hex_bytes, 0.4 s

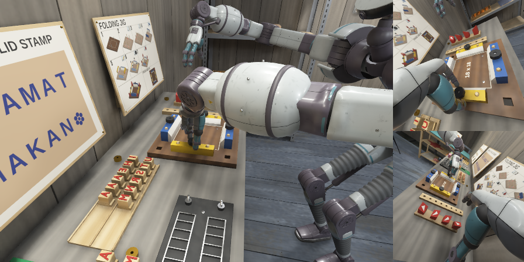R -2 269 1169, 0 100 -1, -35 -1 -94, 119, tips 22 -35 139, 30 150 140, 6 151 141. L -7 409 654, 0 100 0, 31 0 -95, 26, tips 22 -26 153, 22 -91 155, 9 -55 93. Camera 479, 1 50 87, 100 -1 0

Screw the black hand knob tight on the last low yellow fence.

800801800800800800000800800800800800800800800800800801800800800800DB57FD7A880080A861805800800800
